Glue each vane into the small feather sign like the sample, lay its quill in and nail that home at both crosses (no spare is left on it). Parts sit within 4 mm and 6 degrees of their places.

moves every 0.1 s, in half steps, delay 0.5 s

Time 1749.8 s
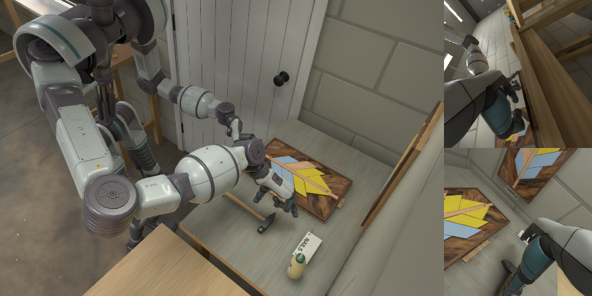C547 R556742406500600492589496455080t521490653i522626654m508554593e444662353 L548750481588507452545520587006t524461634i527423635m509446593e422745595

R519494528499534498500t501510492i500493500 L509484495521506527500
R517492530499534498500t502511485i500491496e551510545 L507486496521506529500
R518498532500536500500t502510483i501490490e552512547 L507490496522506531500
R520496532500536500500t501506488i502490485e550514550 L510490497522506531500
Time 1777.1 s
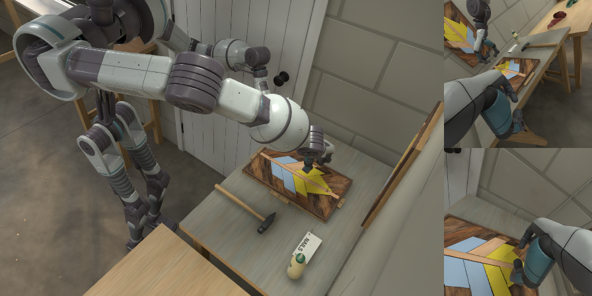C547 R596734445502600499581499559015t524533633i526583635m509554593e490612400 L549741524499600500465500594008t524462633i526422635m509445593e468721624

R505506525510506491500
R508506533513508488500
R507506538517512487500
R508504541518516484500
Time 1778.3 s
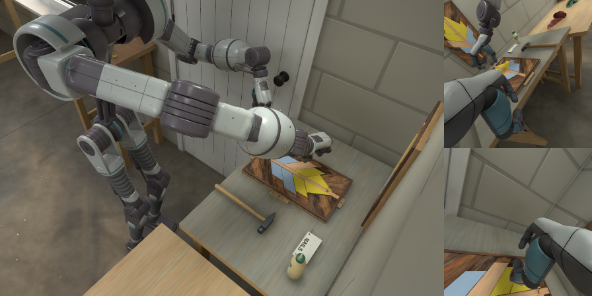C547 R600734461525595520588470535015t524533633i526584635m509554593e486626390 L549741524499600500465500594008t524462633i526422635m509445593e468721624

R473498464506544500500e463562461
R462500457504544507500e462560463
R453506454503542510500e461558466
R443510450500538515500e461556468
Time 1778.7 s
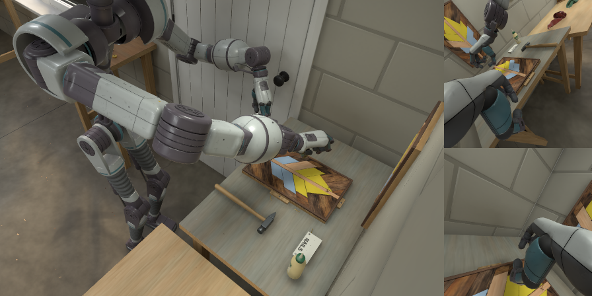C547 R600732461538590522591460506015t524533633i526584635m509554593e481637382 L549741524499600500465500594008t524462633i526422635m509445593e468721623

R437510448499536517500e460550470
R433510449497534520500e461546474
R429508452496530522500e464540477
R426510455495526525500e467536481
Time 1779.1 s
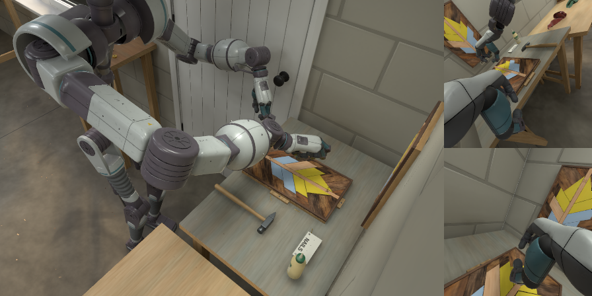C547 R592732452540591513590464475015t524533633i526584635m509554593e473650374 L549741524499600500465500594008t524462633i526422635m509445593e468721623

R430508460494522523500e468534482
R435504465496520520500e471528486
R441504470496516520500e476522488
R447504476497512518500e480518489
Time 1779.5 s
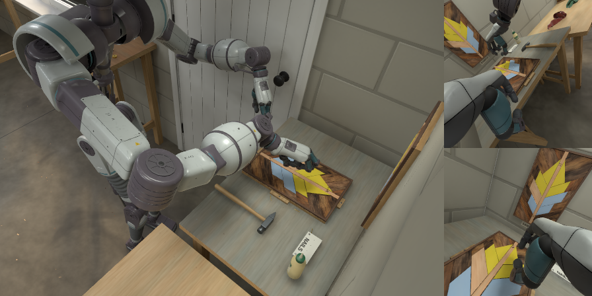C547 R578734440529596503585476453015t524533633i526584635m509554593e464660367 L549741524499600500465500594008t524462633i526422635m509445593e468721623

R458502483496510516500e485514492
R471500488497506511500e491510497
R485498492498504507500e493504498
R493500498
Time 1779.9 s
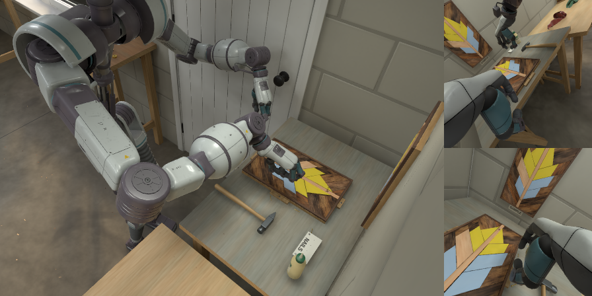C547 R563735432514599497580487441015t524533633i526584635m509554593e457666363 L549741524499600500465500594008t524462633i526422635m509445593e468721623

R498502501
hold
hold
R500522500
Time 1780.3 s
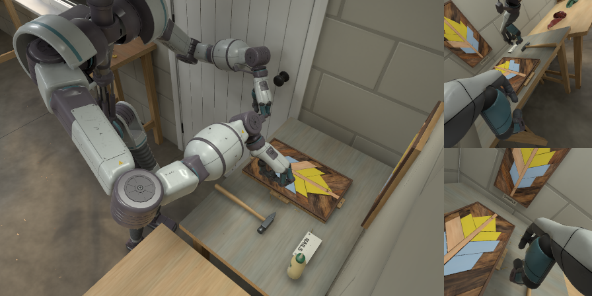C547 R555735428506600495577492437015t524533633i526584635m509554593e454669362 L549741524499600500465500594008t524462633i526422635m509445593e468721623

R500546500
R500564500
R502562499e498526509
R500556500e498520507
R500542500e498518507
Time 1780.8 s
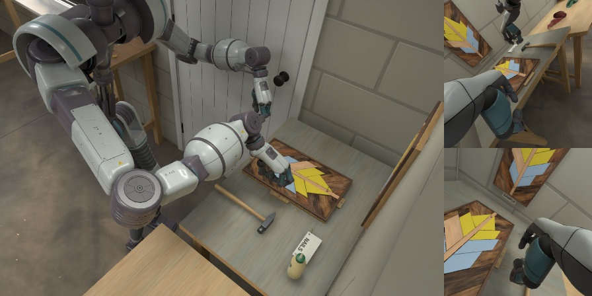C547 R555736428506600495577492437015t524533633i526584635m509554593e454670362 L549741524499600500465500594008t524462633i526422635m509445593e468721623

R498522501e497512503
R498508501
hold
hold
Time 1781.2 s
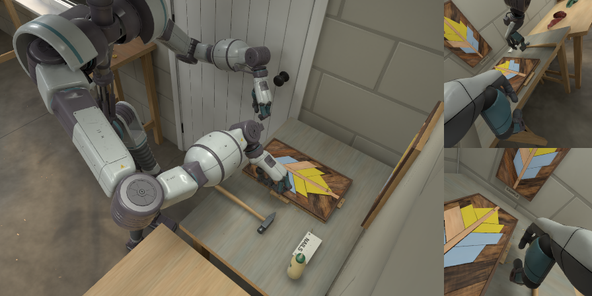C547 R555749428505600495577492437015t524533633i526584635m509554593e453676364 L549741524499600500465500594008t524462633i526422635m509445593e468721623

R501512502503500503500
R501522502506500507500
R498526501506500507500
R498522501506500505500
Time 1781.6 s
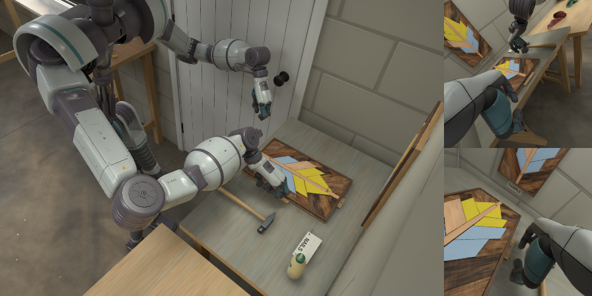C547 R555753428506600495577492437015t524533633i526584635m509554593e453677365 L549741524499600500465500594008t524462633i526422635m509445593e468721624

R498518501503500503500
R500512500
R501510502
R501510502
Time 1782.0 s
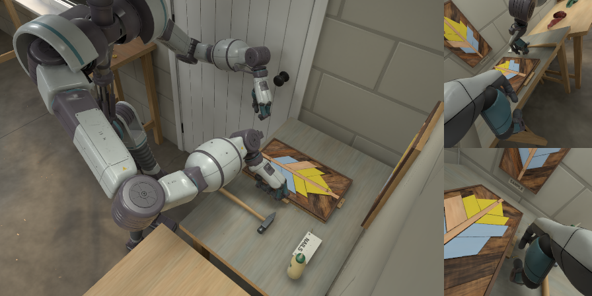C547 R555757429502600498578497437015t524533633i526584635m509554593e453679365 L549741524499600500465500594008t524462633i526422635m509445593e468721624

hold
hold
hold
hold
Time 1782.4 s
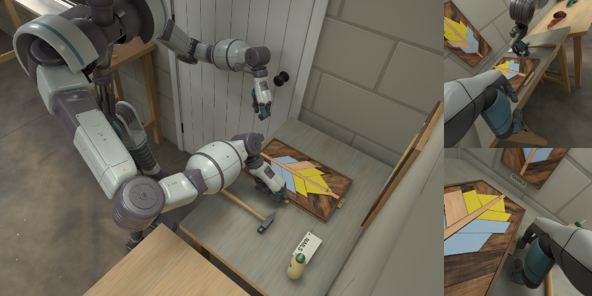C547 R554760429501600499578499437015t524533633i526584635m509554593e453681366 L549741524499600500465500594008t524462633i526422635m509445593e468721623

R499502498e503494497
R500504500e502494499
R500504500
R500502500
hold
R500502500
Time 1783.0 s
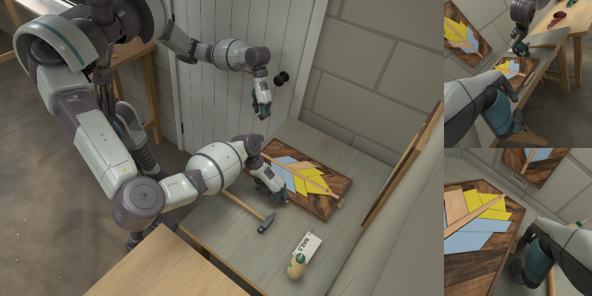C547 R554761429501600499578499437015t524533633i526584635m509554593e453681366 L549741524499600500465500594008t524462633i526422635m509445593e468721624

hold
hold
hold
R500502500
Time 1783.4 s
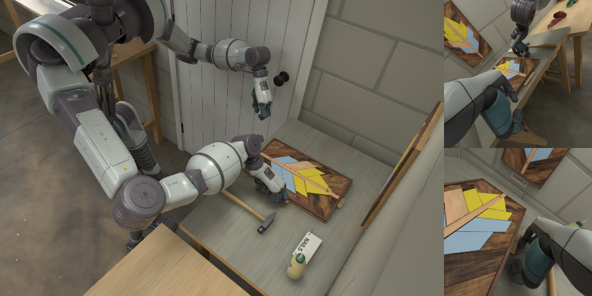C547 R554762429501600499578499437015t524533633i526584635m509554593e453681366 L549741524499600500465500594008t524462633i526422635m509445593e468721623

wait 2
R497502503i499500500
R493502506
R492500507
R492500507
R493500506
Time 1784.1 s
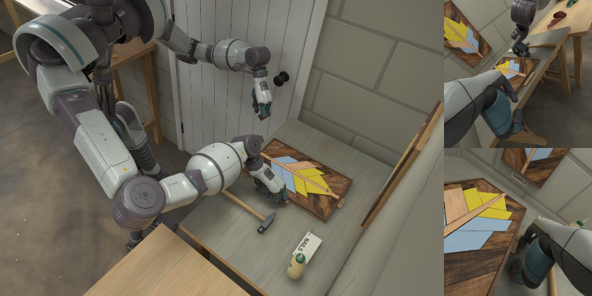C547 R554762429501600499578499437015t524533633i526583635m509554593e453681366 L549741524499600500465500594008t524462633i526422635m509445593e468721623

R493502506
R493502506
R493500504
R491500505i500500501
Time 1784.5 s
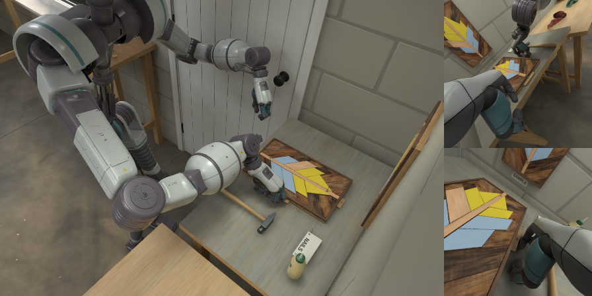C547 R553762430501600499578499437015t524533633i526584635m509554593e452681366 L549741524499600500465500594008t524462633i526422635m509445593e468721623

R488502503
R488502503
R488502503
R488502503
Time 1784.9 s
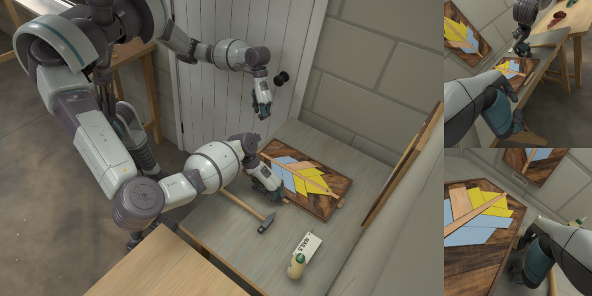C547 R551762431501600499578499437015t524533633i526584635m509554593e452682366 L549741524499600500465500594008t524462633i526422635m509445593e468721623

R488502503
R488502503
R488502503e498496494
R488502502
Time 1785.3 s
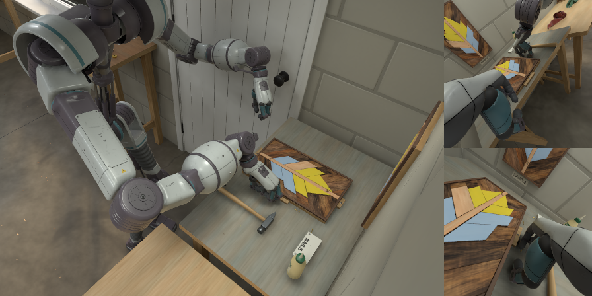C547 R549762432501600499578499437015t524533633i526584635m509554593e451682366 L549741524499600500465500594008t524462633i526422635m509445593e468721623

R488502502
R488502502
R490502503i499500500
R494502502
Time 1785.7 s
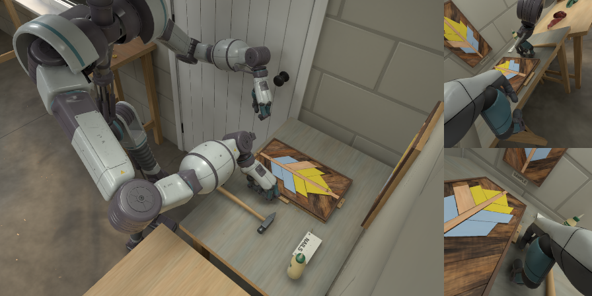C547 R547762433501600499578499437015t524533633i526584636m509554593e450682365 L549741524499600500465500594008t524462633i526422635m509445593e468721623

hold
hold
R500500500
R501498498
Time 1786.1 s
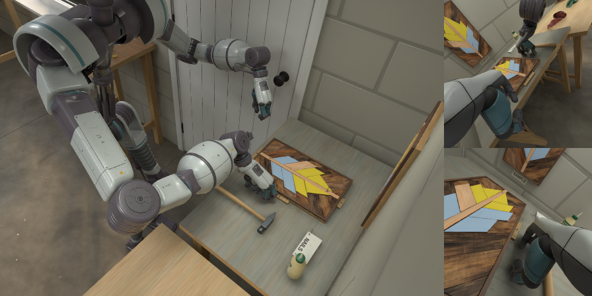C547 R545762433501600499578499437015t524533633i525584635m509554593e449682364 L549741524499600500465500594008t524462633i526422635m509445593e468721624

R505496494
R508494493
R512492497i500500499
R512490498
R508492500
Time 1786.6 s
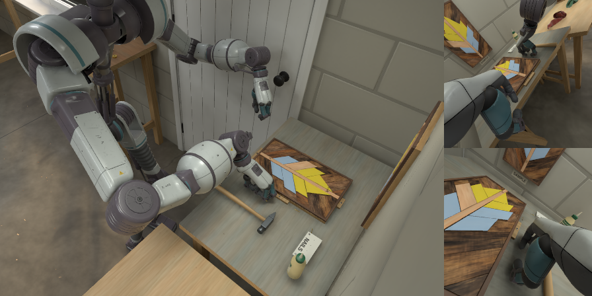C547 R544762433501600499578499437015t524533633i525584635m509554593e449682364 L549741524499600500465500594008t524462633i526422635m509445593e468721624

hold
Ri500500501
hold
hold
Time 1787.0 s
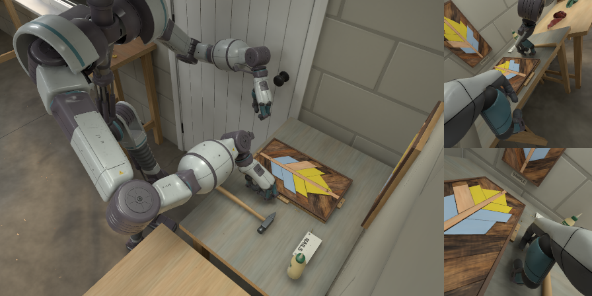C547 R546760432501600499578499437015t524533633i526584635m509554593e450681364 L549741524499600500465500594008t524462633i526422635m509445593e468721624

R501502504
R503506510
R502508508
R501508502
R499508498
R499508498
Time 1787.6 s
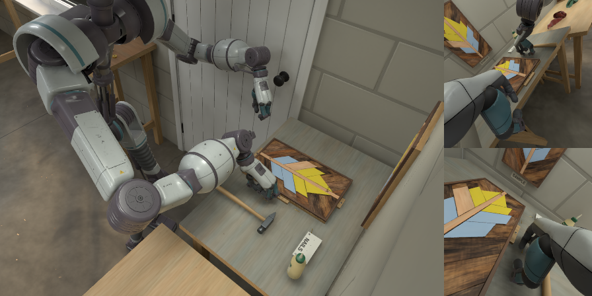C547 R547760432501600499578499437015t524533633i526584636m509554593e450681365 L549741524499600500465500594008t524462633i526422635m509445593e468721624

hold
hold
hold
hold
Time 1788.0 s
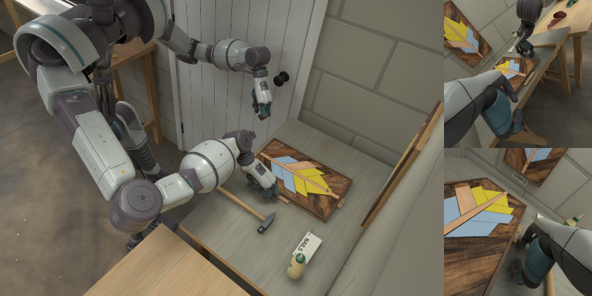C547 R547761433501600499578499437015t524533633i526584636m509554593e451682365 L549741524499600500465500594008t524462633i526422635m509445593e468721624

R498502501
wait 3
R498502499
R496502495
R494502493e498492494
R494502493
R496502495i499501500
R496502495
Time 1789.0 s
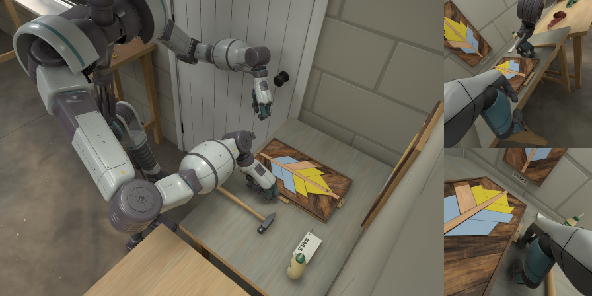C547 R547762433501600499578499437015t524533633i526584635m509554593e450683365 L549741524499600500465500594008t524462633i526422635m509445593e468721624

R496502493
R496502493
R496500495
R496500495
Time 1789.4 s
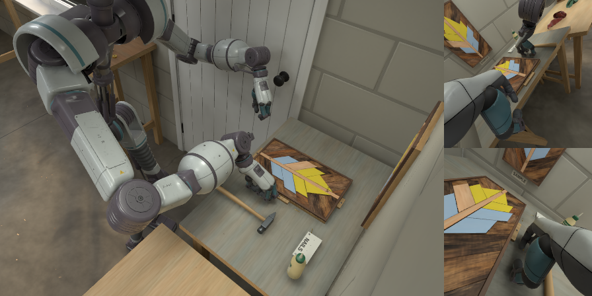C547 R546762432501600499578499437015t524533633i526583635m509554593e450682364 L549741524499600500465500594008t524462633i526422635m509445593e468721624

R496502495
R496502495
Ri499501501
hold
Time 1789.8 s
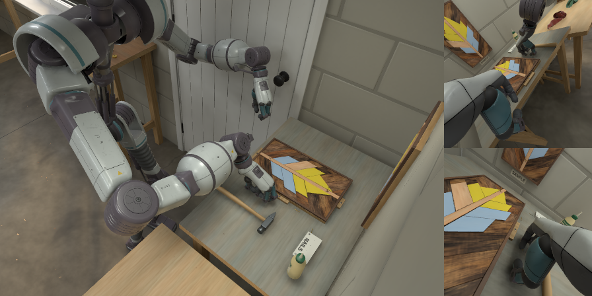C547 R545762431501600499578499437015t524533633i526583635m509554593e448682363 L549741524499600500465500594008t524462633i526422635m509445593e468721624

hold
R500500500
R502498501
R503494503i499501501
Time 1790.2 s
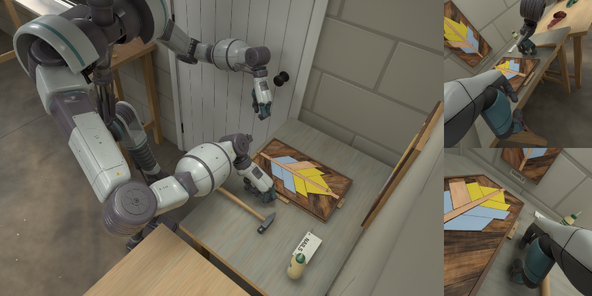C547 R544762430501600499578499437015t524533633i526583635m509554593e447681363 L549741524499600500465500594008t524462633i526422635m509445593e468721624

R506490505
R503490503i500499500
hold
R500500500
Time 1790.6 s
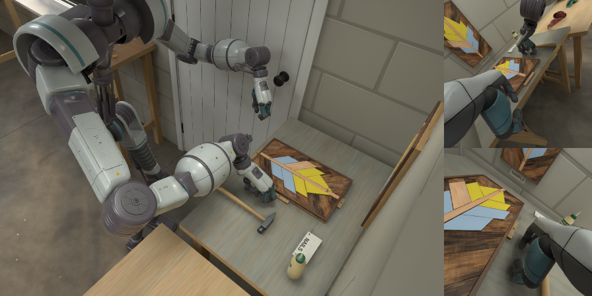C547 R544762430501600499578499437015t524533633i525584635m509554593e448681363 L549741524499600500465500594008t524462633i526422635m509445593e468721624

hold
R500498500t500501500i500498500
R501482502t500505500i501494500
R500466500500498500500
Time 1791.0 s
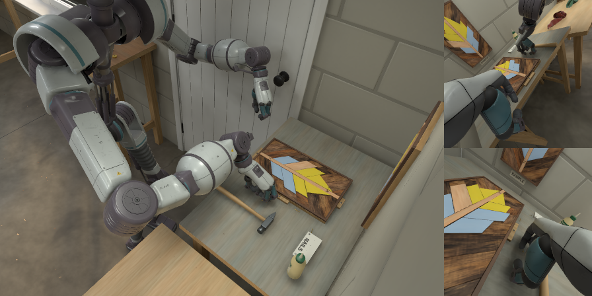C547 R545760430501600499578499437015t524533634i525583636m509554593e448681363 L549741524499600500465500594008t524462633i526422635m509445593e468721624

R501466498500492500500i501494500e498474488
R501480498500484500500
R501490498498474499500t500501500i500497500
R501496498497466497500t500502500
R501498496497462497500
R501498496497462497500t500499499i500499499e476474476
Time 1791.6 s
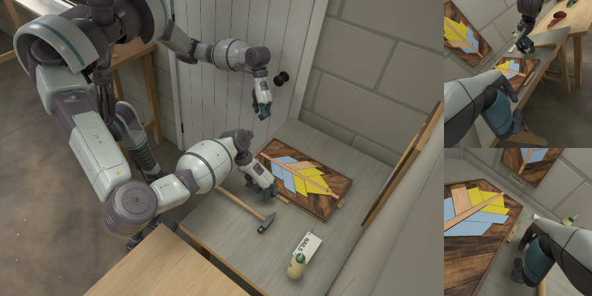C547 R545755430501600499578499438008t524537634i526578636m509554593e448678361 L549741524499600500465500594008t524462633i526422635m509445593e468721624

R501498498497462497500t500502499i501497499m500500499
R503498495497462497500t500501500i500500499m499500500
R501502496499462496500t500501500i500500499
R501500496499464496500t500502500i500502500m500500501e480474481
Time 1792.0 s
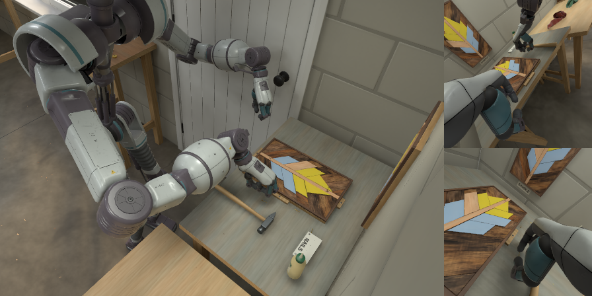C547 R545753430503600497589496455005t524539634i527575636m509554593e444674357 L549741524499600500465500594008t524462633i526422635m509445593e468721624

R503498495499464496500i500501501
R503498495497462497500
R501502496497462497500
R503500495499462496500
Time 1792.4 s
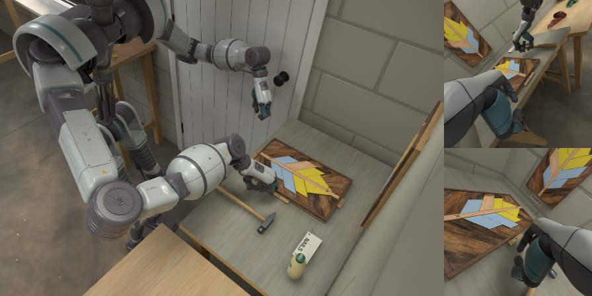C547 R546753429506600495598493483003t524540633i527573635m508554592e440669353 L549741524499600500465500594008t524462633i526422635m509445593e468721623

R503500495499464498500e499462490
R502500493498464499500
R503500495497462497500
R501504496499462496500e518444499
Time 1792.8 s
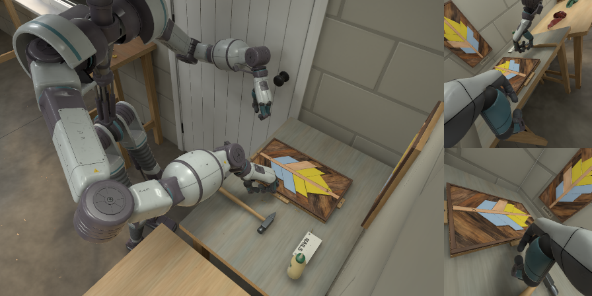C547 R546753428510599494599491511002t524542633i527575635m509554593e437664350 L549741524499600500465500594008t524462633i526422635m509445593e468721623

R501502498499464498500
R503502495498464499500
R503502497498462499500
R503504497498462499500
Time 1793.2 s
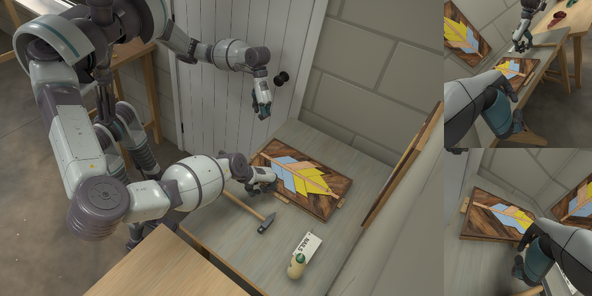C547 R547753427513599495592490538002t524542633i527575635m509554593e438655348 L549741524499600500465500594008t524462633i526422635m509445593e468721623

R505502496497464497500
R506500492495466497500e590388578
R504500493496470499500e561432557
R499500496496474501500e531472528
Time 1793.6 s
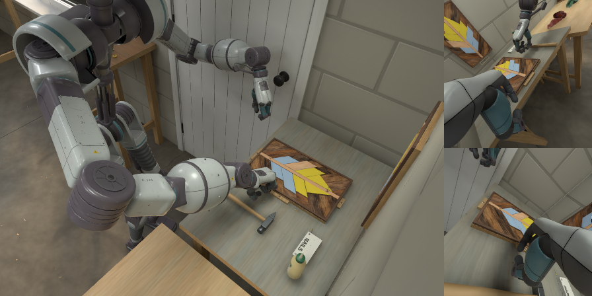C547 R547754427517598497578488562002t524542633i527574635m509554593e446639351 L549741524499600500465500594008t524462633i526422635m509445593e468721624

R495506497498476501500e517494514
R499502496498478501500e514496512
R503498497498482499500
R500510500498488501500
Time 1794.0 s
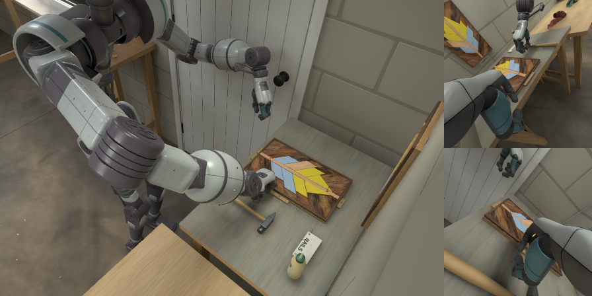C547 R549754426521598500558488581002t524542633i527574635m509554593e461619363 L549741524499600500465500594008t524462633i526422635m509445593e468721623

R501516502
R502518501
R500520500
R499514498
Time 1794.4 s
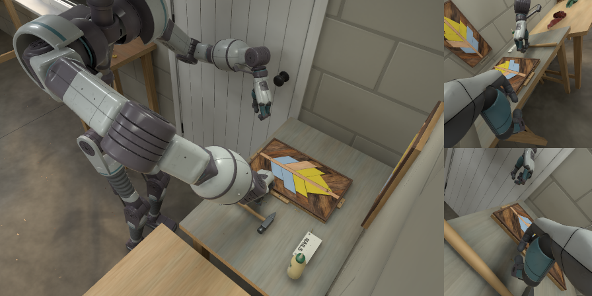C547 R549754425521598501543489590002t524542633i527574635m509554593e464618366 L549740524499600500466500594008t524462633i526422635m509445593e468721623

hold
hold
hold
R500504500500504500500
